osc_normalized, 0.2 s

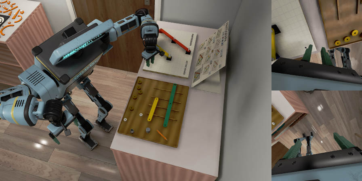R 394 -338 236, 0 0 -100, 0 -100 0, 110. L 380 367 112, -1 0 -100, -15 -99 0, 30. Base. Camera 994 -493 1239, -39 45 -80, 78 62 -4

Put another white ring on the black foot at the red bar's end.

[0.000, 0.000, 0.000, 0.000, 0.000, 0.000, -1.00, 0.138, -0.264, -0.001, 0.002, -0.003, 0.031, 0.45, 0.000, 0.000, 0.000]
